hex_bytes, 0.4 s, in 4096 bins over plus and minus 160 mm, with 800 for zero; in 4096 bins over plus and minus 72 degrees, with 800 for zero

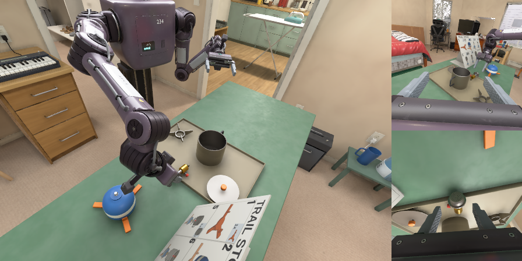R -38 506 338, 29 86 41, -74 -6 67, 62. L 144 328 764, 2 14 -99, -100 -6 -3, 110. Base. Camera 575, 6 67 74, 100 -9 0

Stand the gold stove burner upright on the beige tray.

82D8079F68008008006F4800800800800800800000800800800
